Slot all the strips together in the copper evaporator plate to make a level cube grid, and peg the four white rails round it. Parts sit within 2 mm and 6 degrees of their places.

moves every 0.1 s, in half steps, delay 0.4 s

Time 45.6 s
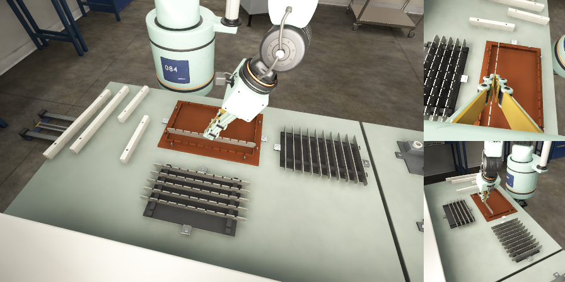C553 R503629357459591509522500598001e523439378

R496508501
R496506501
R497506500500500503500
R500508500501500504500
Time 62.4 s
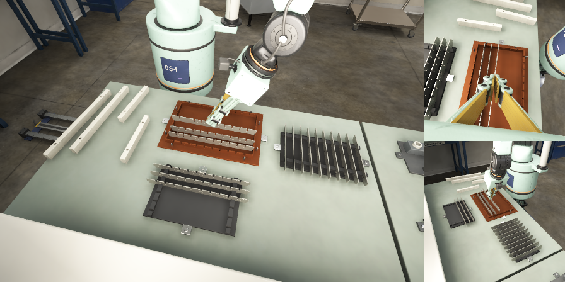C553 R505628370458590510522500597001e527436383

hold
hold
R500502500
R503504500500498497500
R503508500
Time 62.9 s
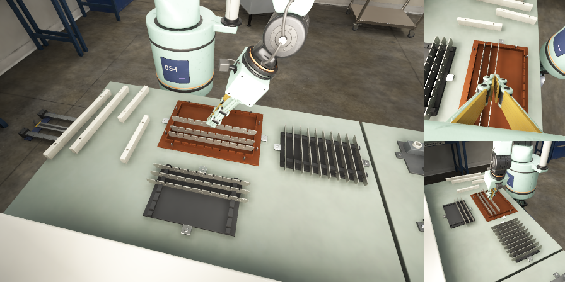C553 R505628369459591509522500598001e527437383

R500508500499500496500
R500510500
R498510501
R498510501499500498500
R496508501
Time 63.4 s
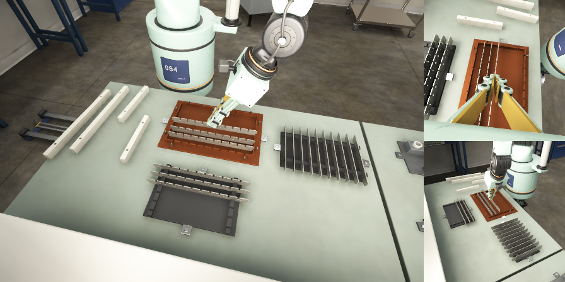C553 R505629370459591509521500598001e528437382

R496506501
R497506500501500502500
R499508498501500504500
R502508499501500504500
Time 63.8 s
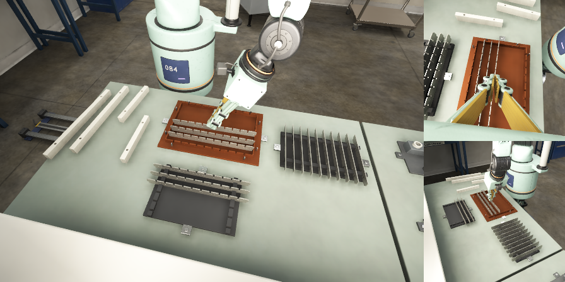C553 R505632370461592509522500598001e527438381

R503506500500500503500
R501504502
hold
hold
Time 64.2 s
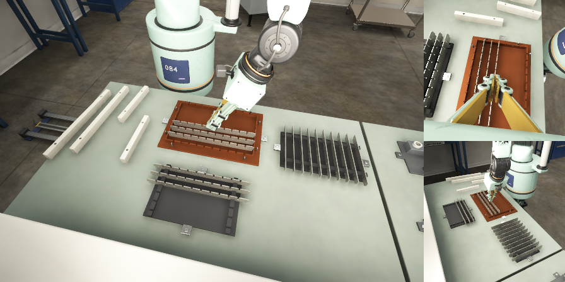C553 R505633370460591509522500598001e528440380

R500502500502500499510
R500502500500500500507
hold
hold
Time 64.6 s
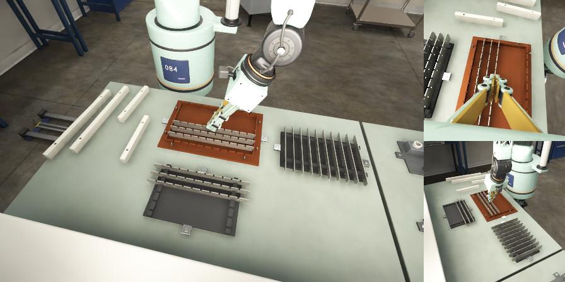C553 R505634370458591509522500598001e530441379

R498498501
hold
R500500500
hold
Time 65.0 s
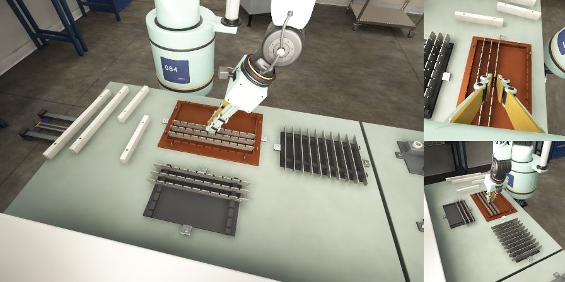C553 R505634370458590509522500598016e530441379

hold
hold
hold
hold
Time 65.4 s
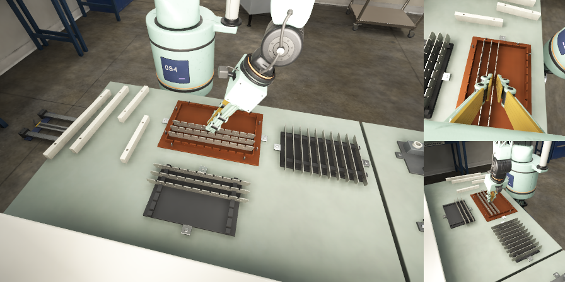C553 R505634370459591509522500598013e530441379

hold
hold
hold
R500496500
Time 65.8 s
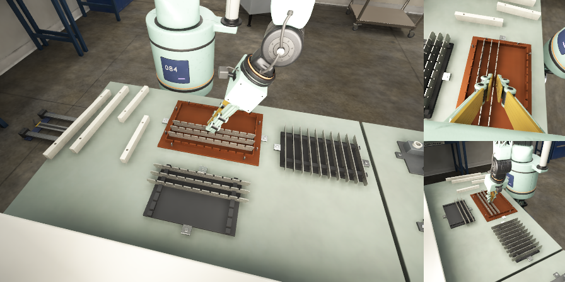C553 R505634370458591509522500598013e530441379

R500482500
R499464496
R494454474
R489454448
R482468420
R478484405
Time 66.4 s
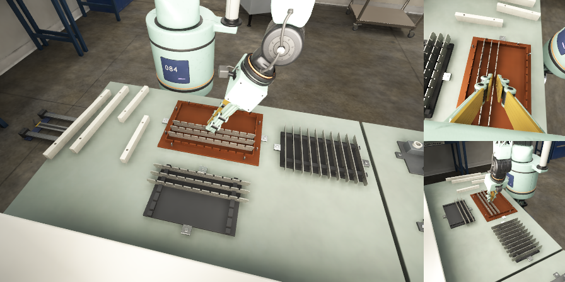C553 R505633370458591509522500598013e529440380

R477498398
R477502398
R477500398
R476500396
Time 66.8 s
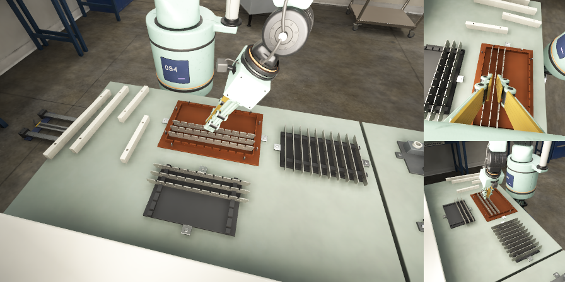C553 R503623360459591509522500598013e522434383

R476502396
R477504398496496501500
R479510409
R484514426
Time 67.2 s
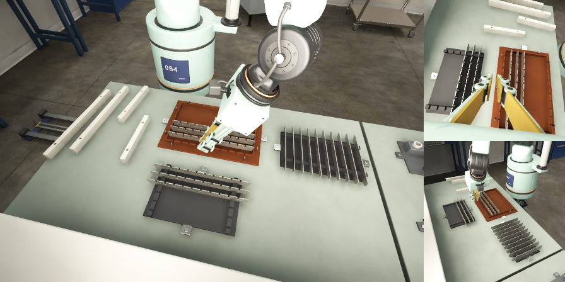C553 R499623342459591511522499597013e514438374

R490518452
R494522474
R498518491
R499512498
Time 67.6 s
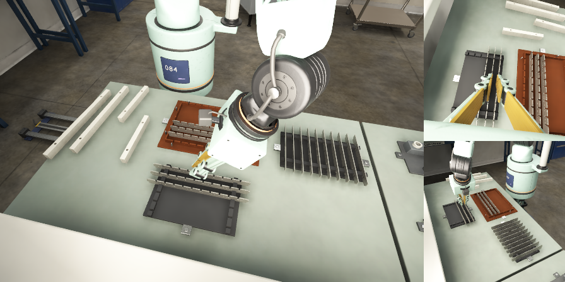C553 R494624319459591511522498598013e509445366

R500506500
hold
hold
hold
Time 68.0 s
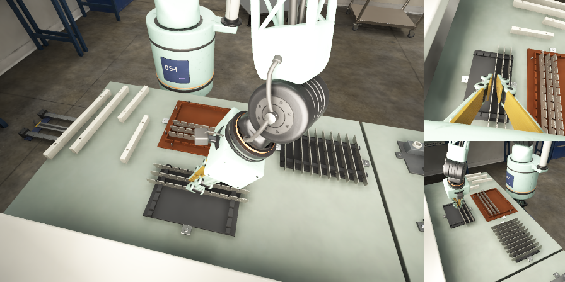C553 R492627312459591510521499598013e509449361

R500510500
R500520500500502500500
R501524502
R503520500
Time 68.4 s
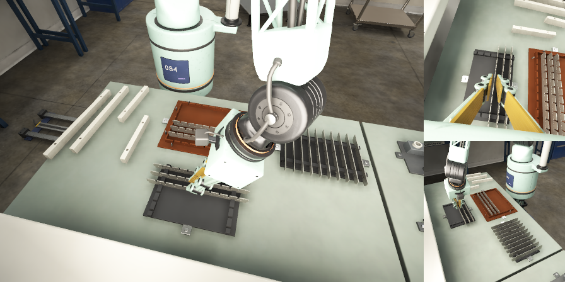C553 R492628312459591509521500598013e509450361

R501512502
hold
R500500500
R500500500500500500487
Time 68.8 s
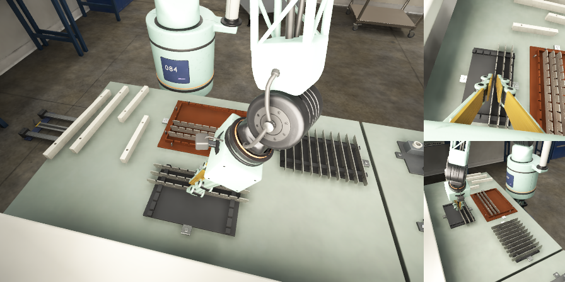C553 R493632312459591509522500598013e510452360

hold
R500500500
hold
hold
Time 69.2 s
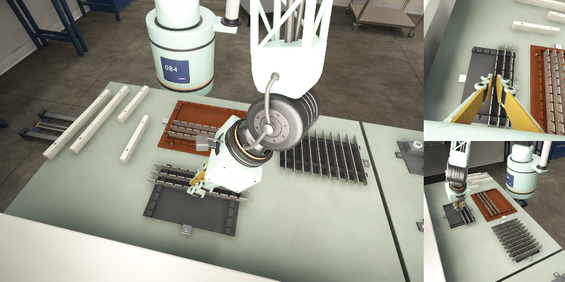C553 R493633312459591509522500598013e510453359

hold
R500480500
R501458504
R505446529
R512450557
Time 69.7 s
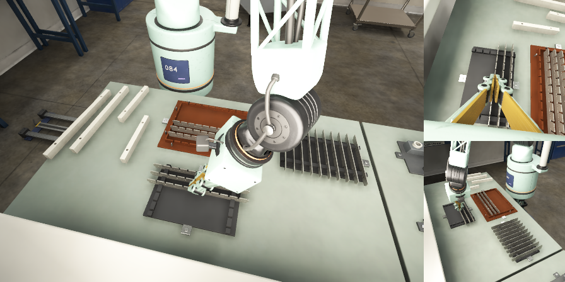C553 R493633312459591509522500598001e510453359

R520468586
R523486602
R523500609
R523500609
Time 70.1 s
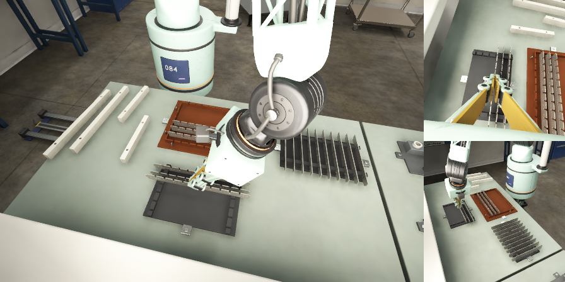C553 R493626314459591509522500598001e509447363

R525498611
R525500611
R523502609
R522504608
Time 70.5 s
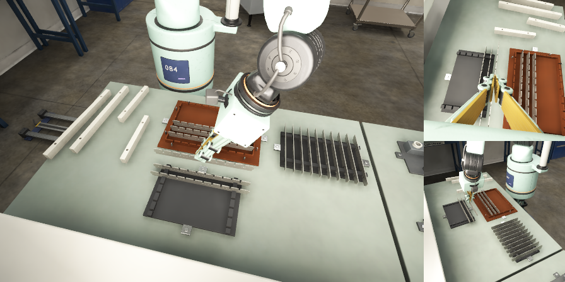C553 R497622334458591507521502598001e514438374

R520510599
R518516583
R512522554
R507524528
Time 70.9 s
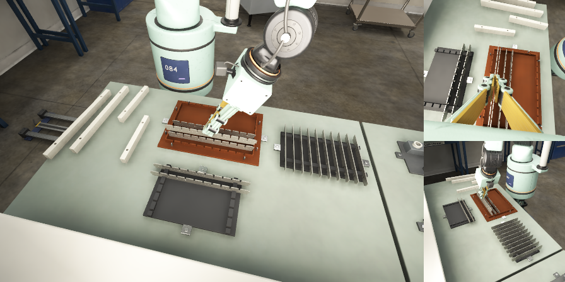C553 R503622357458591507521502598001e521433384

R502518509
R498510501
R500506500
hold
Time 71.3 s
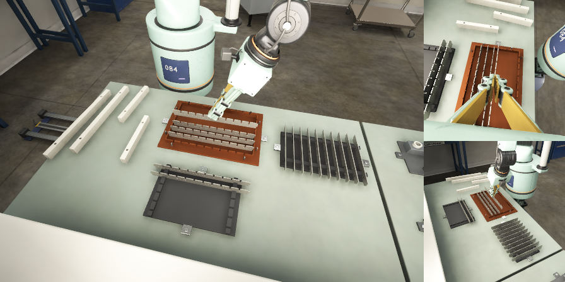C553 R506625375458590507521502598001e529433388

R500504500
hold
hold
hold
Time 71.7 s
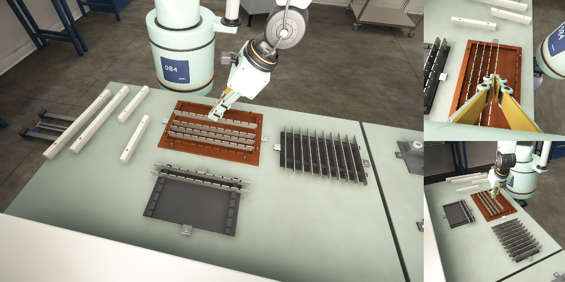C553 R506628376459591509522500598001e530435386

hold
hold
R502500499
R504504499499500498500
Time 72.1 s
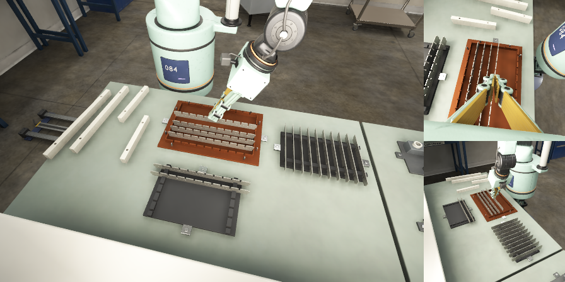C553 R506629376459591509522500598001e530436386

R504506499500500497500
R501508502499500496500
R500508500
R500510500
R497508500
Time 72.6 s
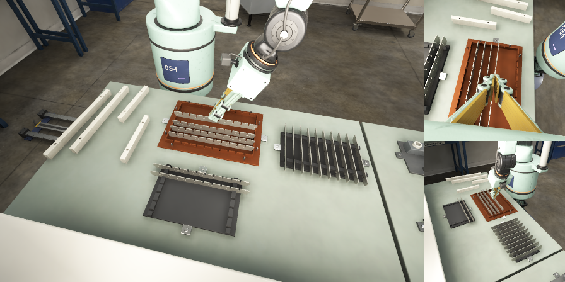C553 R507629376459591509522500598001e530436386

R494508499
R496506501
R498508501
R501508502500500503500
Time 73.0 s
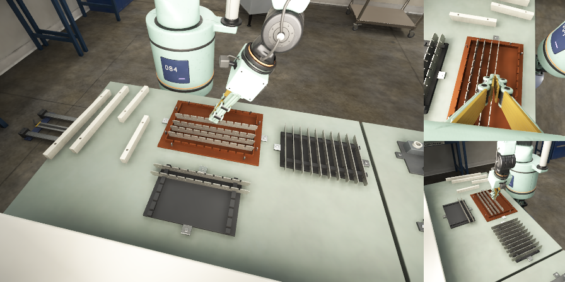C553 R507631376461592509522500598001e530437384

R503510500501500504500
hold
R502502499
hold
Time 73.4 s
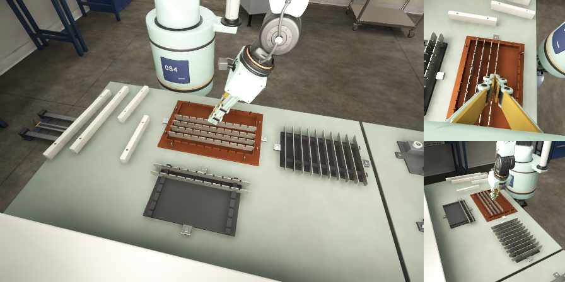C553 R506632376461592509522500598001e530438383

hold
R500502500500500500510
R500500500500500500507
hold
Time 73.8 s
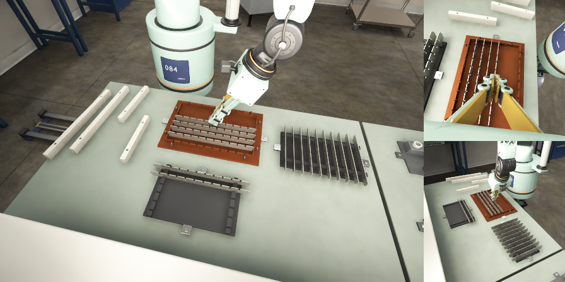C553 R507634376459591509522500598001e533440382

hold
hold
hold
R500482500
